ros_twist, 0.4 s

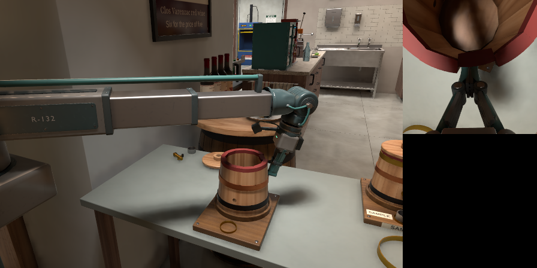R 543 -577 141, -11 25 -96, 92 38 0, 0. Base. Camera -225 -718 557, 84 42 -36, 44 -90 -2

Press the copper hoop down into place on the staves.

twist: {linear: {x: 0.009, y: -0.020, z: 0.076}, angular: {x: -0.03, y: -0.02, z: -0.02}}
gripper: {position: 0.000}
cmd_vel: {linear: {x: 0.000, y: 0.000}, angular: {z: 0.000}}
